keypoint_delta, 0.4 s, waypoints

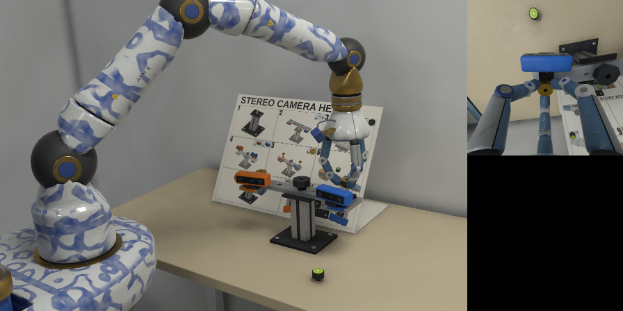R 206 435 1156, 0 100 0, -21 0 98, 20, tips 0 -17 147, 17 9 146, -15 9 146. Base. Camera 603, -2 30 95, 100 7 0

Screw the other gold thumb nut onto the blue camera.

R501507503497500515503500486t500508496i489493494m510494496
